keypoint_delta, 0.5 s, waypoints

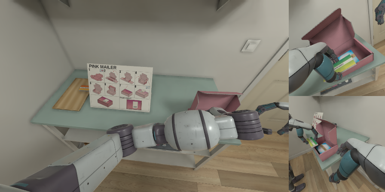R 646 555 327, -48 82 -31, -54 0 84, 91, tips 21 2 154, 30 114 155, 5 114 155. L 347 569 316, -1 100 1, -6 1 -100, 43, tips 21 -24 153, 30 -87 154, 6 -87 154. Base. Head 6 47. Camera 1484, 0 73 68, 100 0 0

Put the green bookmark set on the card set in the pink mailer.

R500501500497499504502500497t500500500i500499500m500500500 L539560553504500515503501485t501482497i500511497m500506498 B500500500
